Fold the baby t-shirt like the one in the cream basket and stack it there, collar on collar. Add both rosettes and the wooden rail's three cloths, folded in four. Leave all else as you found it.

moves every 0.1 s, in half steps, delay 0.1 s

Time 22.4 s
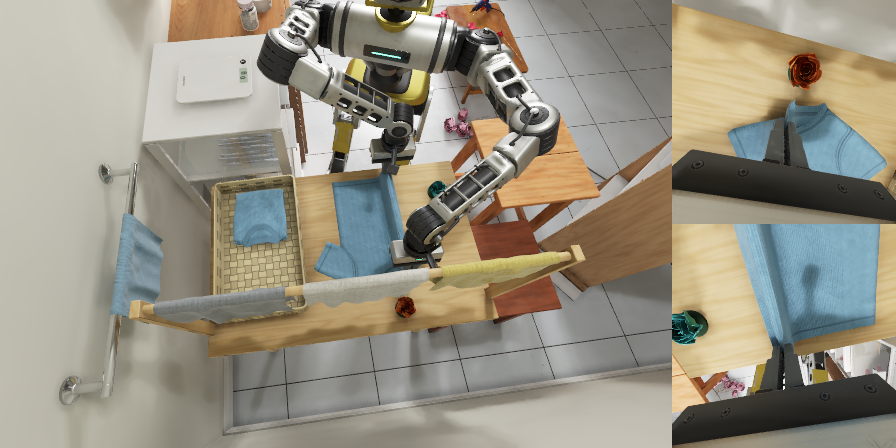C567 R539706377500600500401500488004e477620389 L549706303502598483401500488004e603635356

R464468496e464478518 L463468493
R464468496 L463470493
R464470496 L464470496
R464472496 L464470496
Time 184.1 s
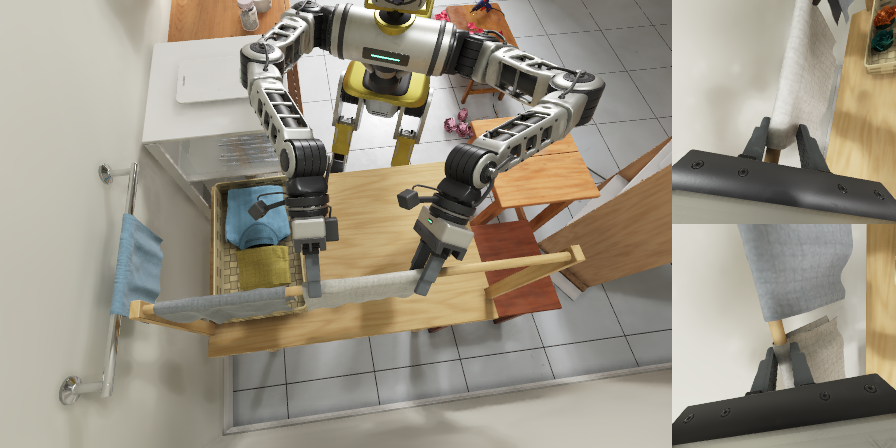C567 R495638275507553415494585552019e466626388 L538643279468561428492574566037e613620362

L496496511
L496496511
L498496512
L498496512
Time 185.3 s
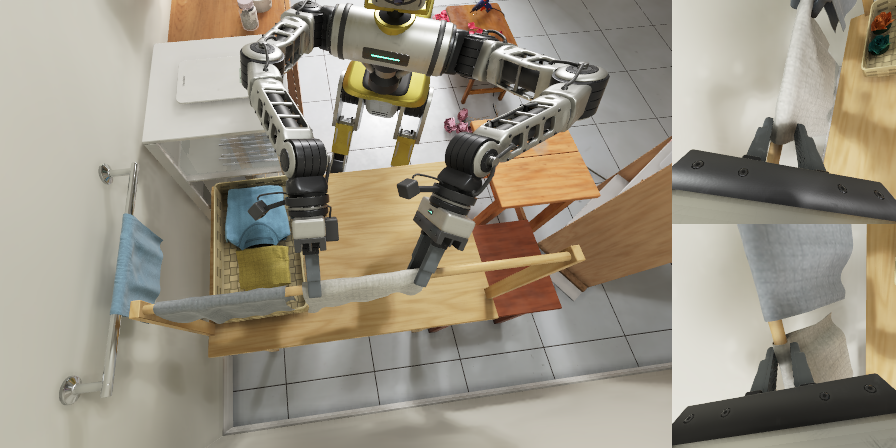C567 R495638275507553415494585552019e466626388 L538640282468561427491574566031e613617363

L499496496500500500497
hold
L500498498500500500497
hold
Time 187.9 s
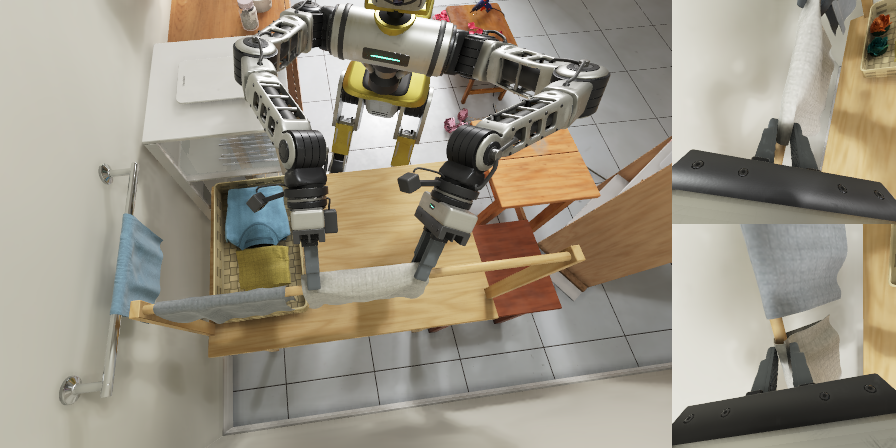C567 R494636278507553415494585553016e462624389 L537637283469561427492574566018e613616364

R499496506 L498494510
R499496506500500500497 L499496508
R499496506 L499496506500500500497
R499496506500500500497 L499496506500500500496
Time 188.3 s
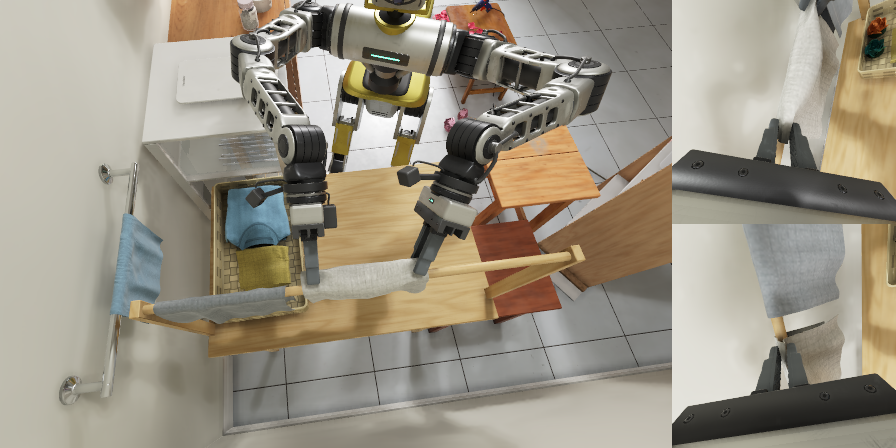C567 R494635280507553415494585553010e461623390 L537636285468561428492574566016e613615364

R499496506 L499496506500500500497
R500498502500500500497
L500498500500500500497
hold
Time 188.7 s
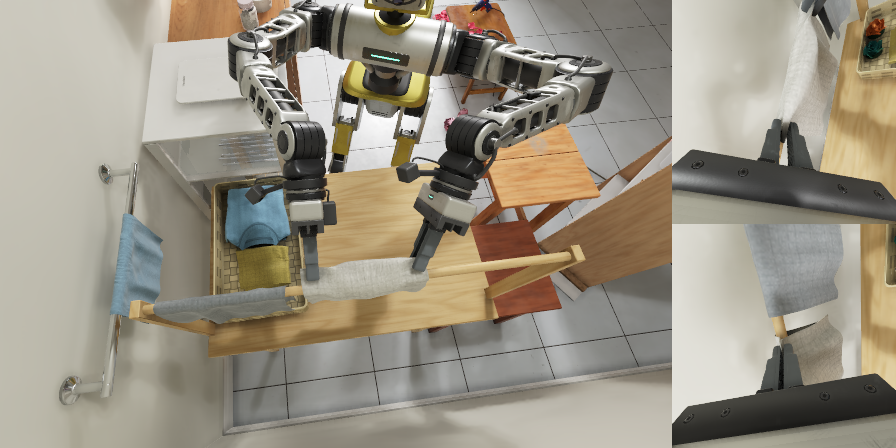C567 R494635281507553415494585552002e460622391 L537635286468561427492574566011e614615365

L500500500500500500497
hold
R500502500500500500508
L503502494500500500500
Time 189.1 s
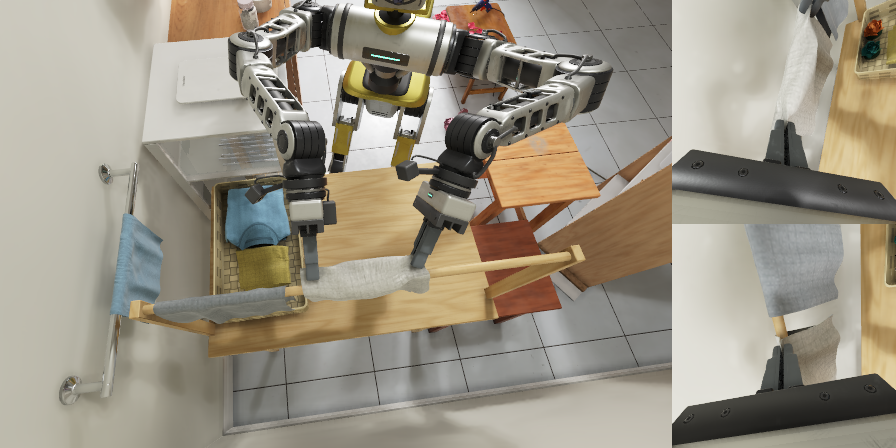C567 R494634281507553415494585552002e460622391 L537634287468561428492574567003e614615365

hold
L503502494500500500508
hold
hold
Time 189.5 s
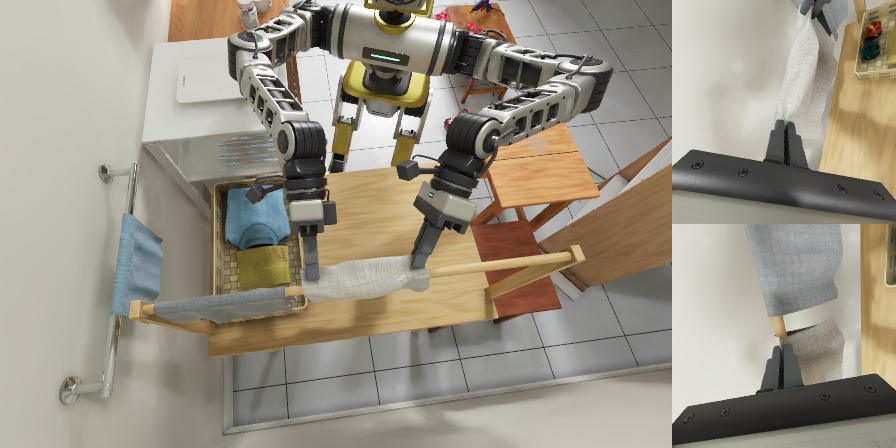C567 R494635281507553415494585552003e460622391 L537634286468561428492574567003e614615365

hold
hold
hold
hold
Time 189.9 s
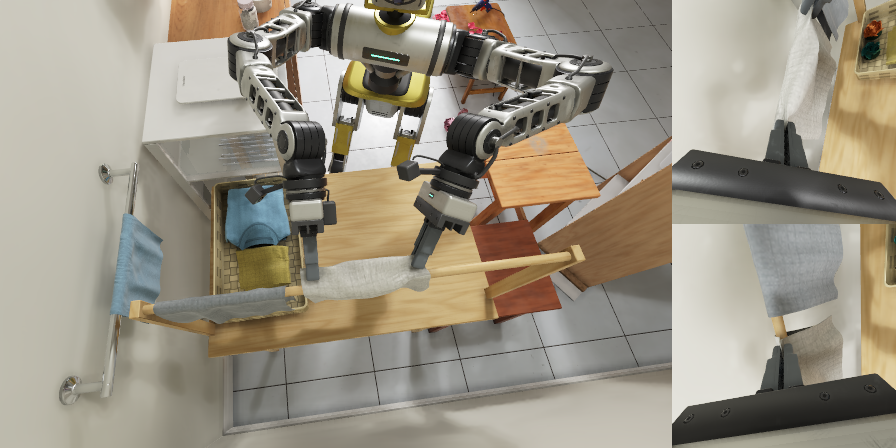C567 R494635281507553415494585552003e460622391 L537634286468561428492574567003e614615365

hold
hold
hold
hold
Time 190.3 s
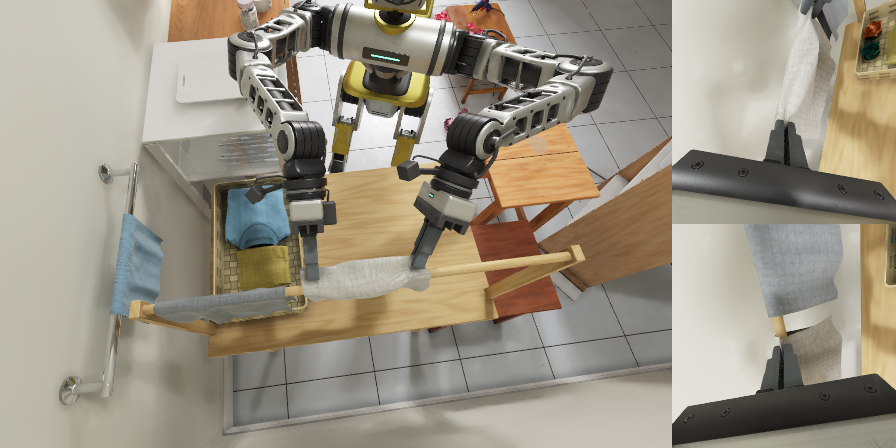C567 R494635281507553415494585552003e460622391 L537634286468561428492574567003e614615365

hold
hold
hold
R498488510506500501504 L501492506498498498504
R496474522512498500500 L500478520497496495500
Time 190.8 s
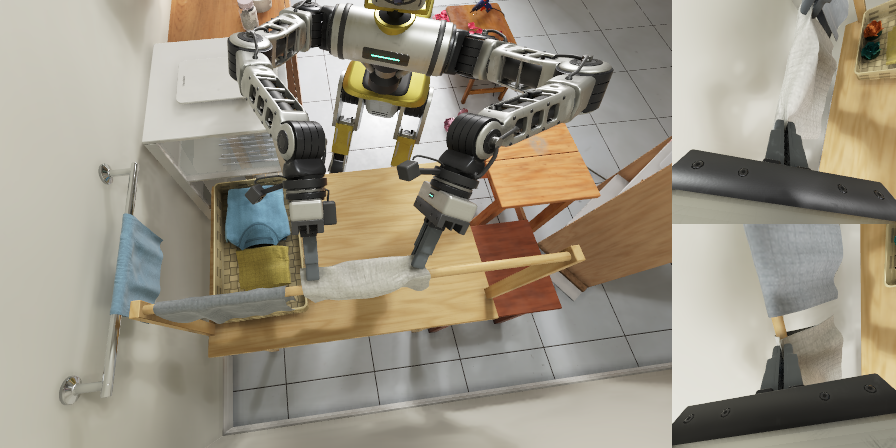C567 R494635281507553416493585553003e460622391 L537634286468561428492574567003e614615365

R496458536518498499500 L497464538497496495500
R494454548524500500500 L497456550499496494500
R500454561522504500500 L501456553505500493500
R504460570519510497500 L505460552512504492500e499470520
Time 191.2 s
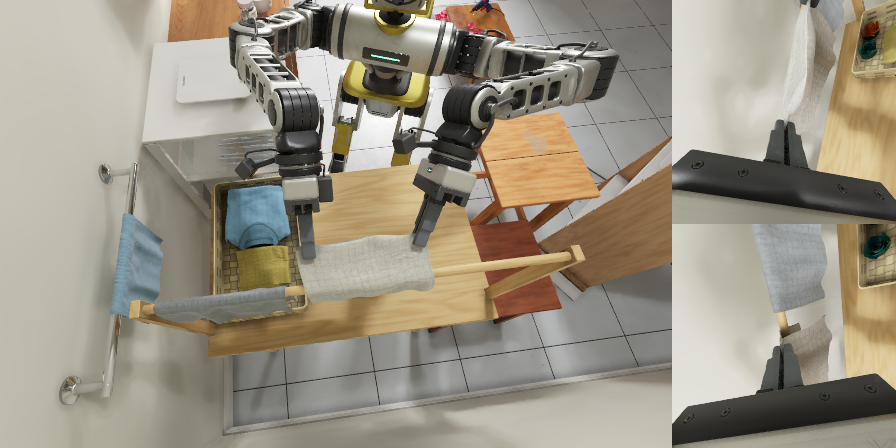C567 R493626290507565424493576564003e462617393 L537627295473562426493575566003e614610367

R506470572517512497500 L510468548516508491500
R512478573517512497500 L512478545518508491500
R516492572517518495500e495466528 L514492535518512491500
R518502570519522493500 L517502529516518491500
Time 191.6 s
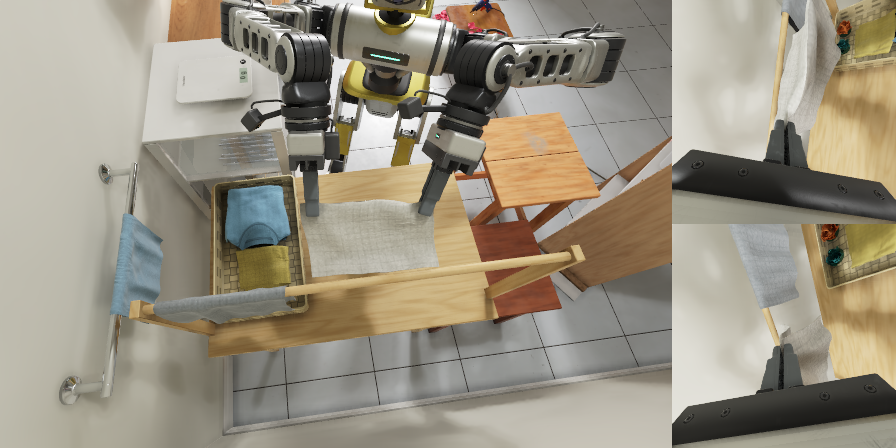C567 R495620305502573432501568573003e460610398 L539620305473572436502567574003e614606371

R520510569519524493500 L521510528516522491500
R527514568517526495500 L522514526516524489500
R531520566517526495500 L522518524516524489500
R533520565517526493500 L522522524516522489500
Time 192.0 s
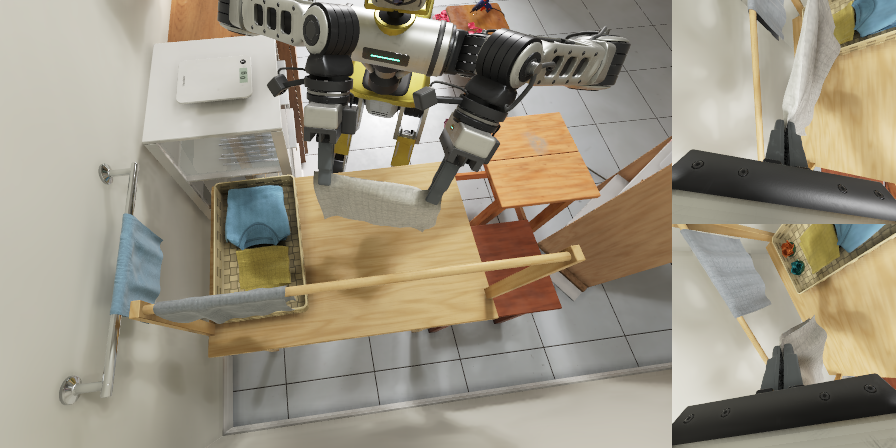C567 R500622320494582442519558580003e460604403 L543623311469581449519557580003e617607371

R534524563517526493500 L523522522516522489500
R534524561517526493500 L519524520516522489500e506506499
R534524559517526493500 L515526519514522488500
R533524556517526493500 L511526518514524488500
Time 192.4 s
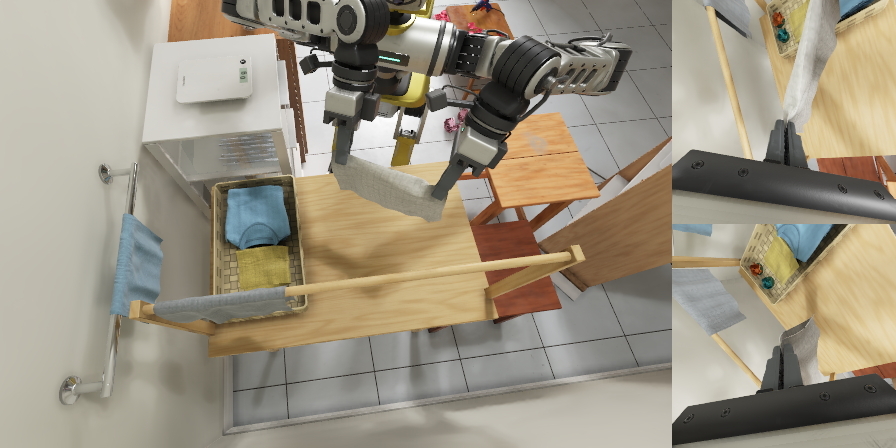C567 R507627334488589455537546581003e462601404 L547628316469588465537546581003e619610370

R533528553516526491500 L507528517513524486500
R534530549515526486500 L505530515511524484500
R534534549513526486500 L503532517511526484500
R534538547513526486500 L503536515509526483500
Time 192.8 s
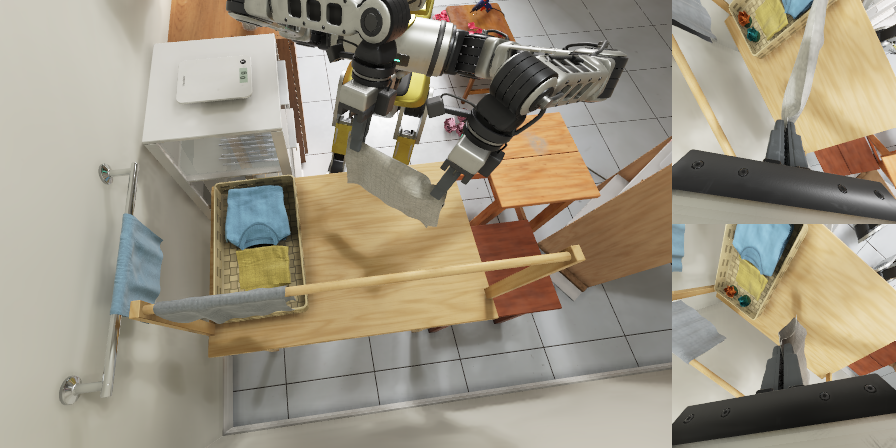C567 R514633345488594468555533576003e465600404 L549634320474594478556533576003e618612369

R535542545513526486500 L504540513509526483500
R535544545513526486500e500500498 L504544513509526483500
R535546543513526486500 L506546513511524486500
R536546541511526486500 L505548515511524486500
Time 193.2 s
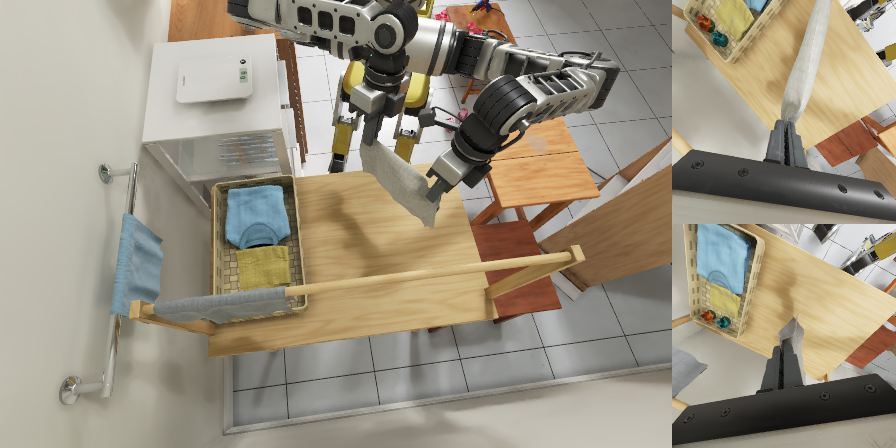C567 R522642355492597478572521566003e465601403 L550643322482598489573521565003e616614366

R534550538511528486500 L504550513509526483500e490510490
R532552536513528486500 L504552513509526483500e487508492
R531552534513526486500 L504552513509524483500
R531552530513526486500 L504554511509524483500
